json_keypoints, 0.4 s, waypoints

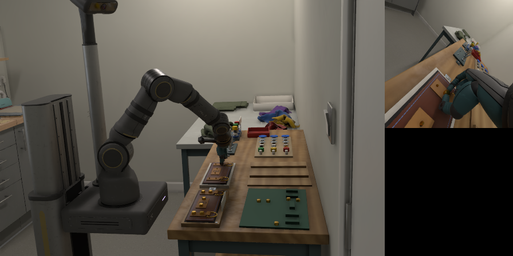R 362 348 20, 1 0 -100, 0 100 0, 3, tips 15 27 90, 15 49 91, 5 37 57. Base. Camera 585 -1309 546, -19 96 -22, 98 19 -6
{"arm": {"points": [361.0, 347.9, 140.3, 362.0, 336.0, 20.3, 361.9, 359.1, 20.2], "thumb": [14.9, 26.8, 90.4], "index": [15.4, 48.6, 91.4], "middle": [5.3, 36.6, 57.3]}, "base": [0.0, 0.0, 0.000]}

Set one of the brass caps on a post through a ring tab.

{"arm": {"points": [361.0, 347.5, 141.2, 361.3, 336.1, 21.1, 361.2, 360.2, 21.2], "thumb": [14.9, 25.8, 90.4], "index": [15.4, 49.6, 91.4], "middle": [5.3, 36.6, 57.7]}, "base": [-0.1, 0.0, 0.000]}
